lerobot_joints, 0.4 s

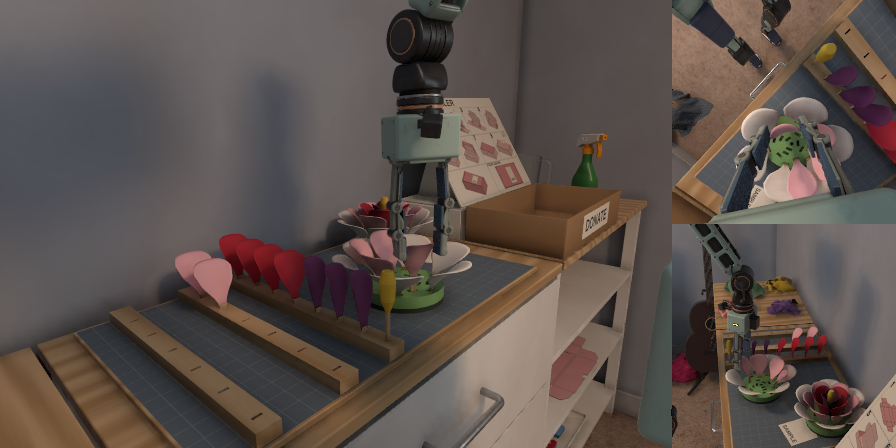R joints 35 32 16 117 -14 35 -158, 423 -149 922, -3 2 -100, 51 86 0, 51. Torso joints 416. Base. Camera 75 369 1108, 69 -68 -25, -71 -70 -3
{"j1.pos": 34.6, "j2.pos": 32.3, "j3.pos": 16.2, "j4.pos": 116.7, "j5.pos": -14.2, "j6.pos": 35.0, "j7.pos": -158.2, "grip.pos": 37, "t1.pos": 415.7, "forward.pos": 0.0, "left.pos": 0.0, "turn_left.pos": 0.0}

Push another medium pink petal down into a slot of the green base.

{"j1.pos": 33.5, "j2.pos": 32.7, "j3.pos": 14.8, "j4.pos": 119.5, "j5.pos": -15.7, "j6.pos": 29.7, "j7.pos": -156.6, "grip.pos": 36, "t1.pos": 415.7, "forward.pos": -0.1, "left.pos": 0.0, "turn_left.pos": 0.0}
